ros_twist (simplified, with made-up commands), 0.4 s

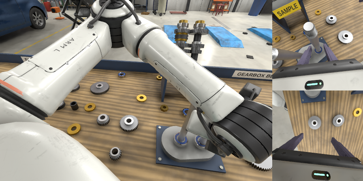R 585 -168 141, 0 0 -100, 94 34 0, 128. L 446 34 90, 55 10 -83, 18 -98 0, 54. Base. Head 40 40. Camera 135 55 455, 58 49 -64, 65 -76 0

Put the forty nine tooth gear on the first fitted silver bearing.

right_twist: {linear: {x: 0.000, y: 0.000, z: 0.000}, angular: {x: 0.00, y: 0.00, z: 0.00}}
right_gripper: {position: 0.128}
left_twist: {linear: {x: 0.000, y: 0.000, z: 0.236}, angular: {x: 0.00, y: 0.00, z: 0.00}}
left_gripper: {position: 0.054}
cmd_vel: {linear: {x: 0.000, y: 0.000}, angular: {z: 0.000}}
head: {pan: 0.00, tilt: 0.00}
